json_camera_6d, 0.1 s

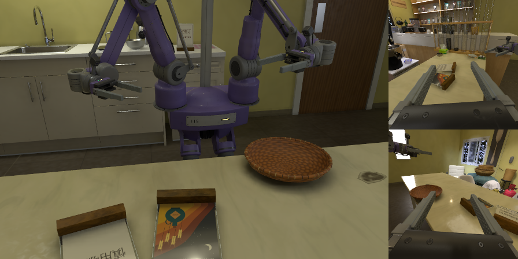R -210 -118 963, 86 25 -44, -51 38 -77, 80. L 233 -191 887, -84 29 -46, -54 -39 74, 80. Camera 535, -1 -92 -40
{"right": {"position": [-0.210, -0.118, 0.963], "rotation": [0.029, -0.890, -0.455, -0.507, 0.379, -0.774], "gripper": 0.080}, "left": {"position": [0.233, -0.191, 0.887], "rotation": [-0.033, -0.873, -0.486, -0.538, -0.394, 0.745], "gripper": 0.080}}

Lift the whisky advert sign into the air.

{"right": {"position": [-0.210, -0.118, 0.963], "rotation": [0.029, -0.890, -0.455, -0.507, 0.379, -0.774], "gripper": 0.064}, "left": {"position": [0.233, -0.191, 0.887], "rotation": [-0.033, -0.873, -0.486, -0.538, -0.394, 0.745], "gripper": 0.040}}
